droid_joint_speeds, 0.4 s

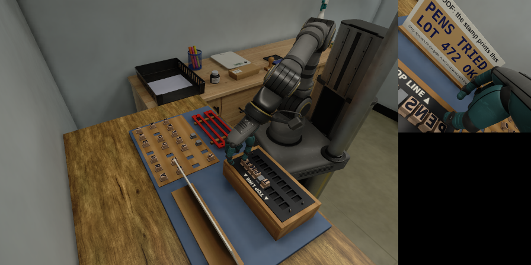R joints -19 -4 22 103 -21 51 39, 404 250 118, -2 -2 -100, 98 19 -2, 10, tips 18 20 105, 18 58 105, 4 28 69. Torso joints 380. Base. Camera 601 609 550, -19 -73 -65, -96 27 -1

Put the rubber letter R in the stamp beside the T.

[0.26, 0.06, -0.43, 0.03, 0.48, -0.26, -0.91, 0.87, 0.000, 0.000, 0.000, 0.000, 0.000, 0.000, 0.000, 0.000, 0.000, 0.000, 0.000, 0.000, 0.000]
